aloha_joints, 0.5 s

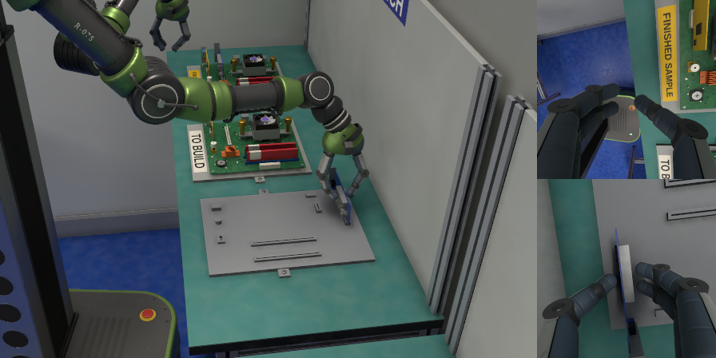R joints -25 30 55 148 54 21, 661 -48 59, 3 -34 -94, -99 -15 3, 21, tips 0 -20 145, 12 18 147, -12 18 147. L joints 71 -13 127 28 -99 111, 209 506 144, -16 11 -98, 98 -7 -17, 17, tips 0 18 145, 12 -16 147, -12 -16 146. Torso joints 712. Base. Camera 502 -1214 920, 0 81 -58, 100 2 2
[1.232, -0.226, 2.214, 0.492, -1.733, 1.942, 0.13, 0.000, 0.018, 0.145, 0.012, -0.016, 0.147, -0.012, -0.016, 0.146, -0.442, 0.518, 0.967, 2.583, 0.945, 0.368, 0.17, 0.000, -0.020, 0.145, 0.012, 0.018, 0.147, -0.012, 0.018, 0.147, 0.712, 0.000, 0.000, 0.000]

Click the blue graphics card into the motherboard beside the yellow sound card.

[1.232, -0.226, 2.214, 0.492, -1.733, 1.942, 0.13, 0.000, 0.017, 0.145, 0.012, -0.017, 0.147, -0.012, -0.016, 0.146, -0.442, 0.521, 0.950, 2.578, 0.932, 0.378, 0.09, 0.000, -0.015, 0.145, 0.012, 0.013, 0.147, -0.012, 0.013, 0.147, 0.712, 0.000, 0.000, 0.000]
